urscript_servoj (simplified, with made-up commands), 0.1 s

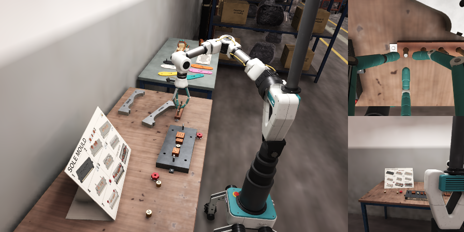R joints 124 57 -123 98 -77 79 -16, 529 -283 90, 0 0 -100, -62 -79 0, 26, tips 0 -19 199, 17 10 200, -16 9 199. Torso joints 282. Base. Camera 527 1080 900, 2 -84 -55, -100 -6 7
servoj([2.1575, 0.9950, -2.1530, 1.7177, -1.3406, 1.3790, -0.2829])
rq_move(217)
set_thumb([0.000, -0.019, 0.199])
set_index([0.017, 0.010, 0.200])
set_middle([-0.016, 0.009, 0.199])
set_torso([0.282])
set_base([0.000, 0.000, 0.0000])

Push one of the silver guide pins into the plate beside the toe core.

servoj([2.1497, 0.9934, -2.1543, 1.7162, -1.3442, 1.3710, -0.2825])
rq_move(222)
set_thumb([0.000, -0.018, 0.199])
set_index([0.014, 0.008, 0.199])
set_middle([-0.014, 0.008, 0.198])
set_base([0.000, 0.000, 0.0003])
